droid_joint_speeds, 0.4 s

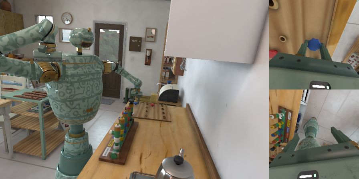R joints 150 75 -102 127 -115 154 -156, 252 -330 442, 0 0 -100, -50 -87 0, 110. L joints 99 123 -123 104 100 -74 -66, 131 613 51, 0 0 -100, -95 -32 0, 41. Torso joints 445. Base. Camera 999 -735 619, -53 80 -26, 82 57 8

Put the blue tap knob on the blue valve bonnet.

[0.01, -0.01, 0.00, -0.01, 0.00, 0.01, -0.01, 0.00, -0.09, -0.31, 0.21, 0.33, 0.04, -0.21, 0.82, 0.72, -0.003, 0.000, 0.000, 0.000]
